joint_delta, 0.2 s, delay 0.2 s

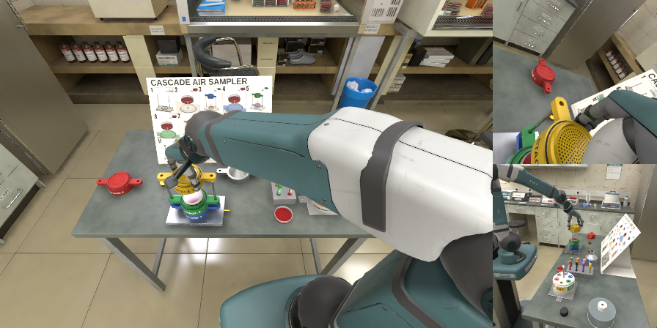R joints -34 -12 127 28 -1, 399 249 977, 1 0 -100, 82 57 1, 73, tips 15 5 125, 20 92 128, 4 92 125. Torso joints 477. Base. Head -10 48. Camera 18 159 1427, 66 -12 -74, -17 -98 0

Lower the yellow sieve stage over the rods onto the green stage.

R500503506491500485t501540494i499482501m501482498
